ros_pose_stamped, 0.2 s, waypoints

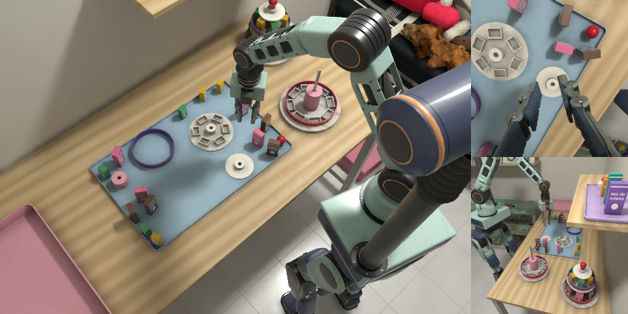R 464 191 211, 0 -1 -100, -56 -83 1, 28. Base. Camera -231 583 1374, 44 -22 -87, -43 -90 2
pose: {position: {x: 0.4637, y: 0.1909, z: 0.2112}, orientation: {x: 0.957, y: -0.291, z: -0.001, w: 0.003}}
gripper: {position: 0.0283}
base: {forward: 0.0000, left: 0.0000, turn_left: 0.000}

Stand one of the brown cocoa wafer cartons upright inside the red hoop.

pose: {position: {x: 0.4529, y: 0.2428, z: 0.2034}, orientation: {x: 0.950, y: -0.311, z: -0.002, w: 0.001}}
